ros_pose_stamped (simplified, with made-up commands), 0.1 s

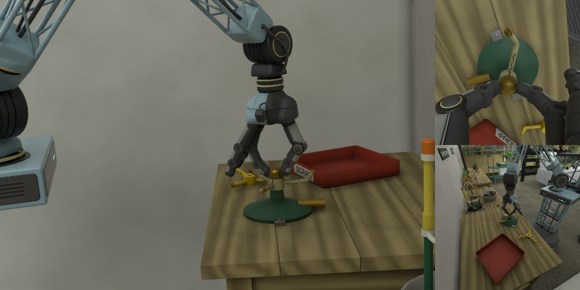R 677 -53 108, 1 0 -100, -82 57 0, 22, tips 0 -23 174, 30 100 175, 0 22 177, -30 106 171. Camera 308 -1335 466, 18 96 -22, 98 -20 -8
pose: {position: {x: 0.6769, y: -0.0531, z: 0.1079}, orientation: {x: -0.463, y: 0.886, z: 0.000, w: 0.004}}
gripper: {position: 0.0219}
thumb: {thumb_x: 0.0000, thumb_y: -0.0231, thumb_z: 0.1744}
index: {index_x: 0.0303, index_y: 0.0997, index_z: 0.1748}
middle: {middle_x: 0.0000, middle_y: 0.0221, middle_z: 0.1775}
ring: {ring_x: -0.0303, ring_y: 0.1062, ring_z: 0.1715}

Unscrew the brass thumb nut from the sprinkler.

pose: {position: {x: 0.6766, y: -0.0509, z: 0.1107}, orientation: {x: -0.627, y: 0.779, z: 0.001, w: 0.004}}
gripper: {position: 0.0069}
thumb: {thumb_x: 0.0000, thumb_y: 0.0121, thumb_z: 0.1559}
index: {index_x: 0.0303, index_y: 0.0993, index_z: 0.1750}
middle: {middle_x: 0.0000, middle_y: -0.0319, middle_z: 0.1423}
ring: {ring_x: -0.0303, ring_y: 0.1088, ring_z: 0.1699}
